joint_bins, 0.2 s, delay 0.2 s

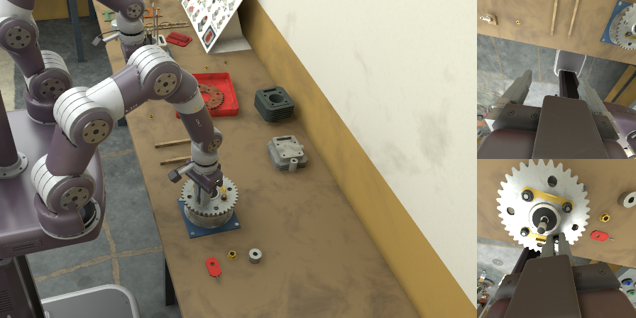R joints -17 23 36 98 0 23 -8, 401 -83 108, 0 0 -100, 43 -90 0, 12. L joints 8 -19 22 126 0 50 -8, 285 221 311, 1 1 -100, -1 -100 -1, 94. Torso joints 798. Base. Camera 88 -1007 1199, 29 66 -69, 94 -32 9

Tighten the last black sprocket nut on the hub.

128 128 128 128 128 127 213 0 128 128 128 128 128 128 128 255 128 128 128 128
